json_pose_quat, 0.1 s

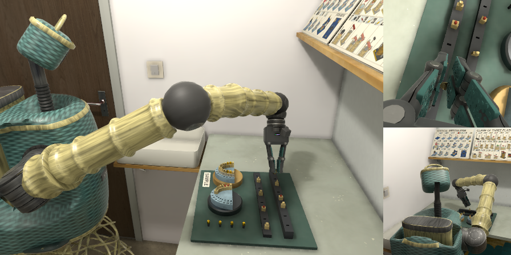R 835 -29 101, -5 -47 -88, -99 11 0, 11. Base. Camera 555 -885 646, -2 91 -40, 100 0 -4
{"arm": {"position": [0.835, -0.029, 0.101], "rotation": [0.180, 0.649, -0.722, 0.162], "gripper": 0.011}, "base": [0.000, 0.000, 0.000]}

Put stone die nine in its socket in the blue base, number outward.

{"arm": {"position": [0.794, -0.049, 0.127], "rotation": [0.177, 0.661, -0.710, 0.165], "gripper": 0.000}}
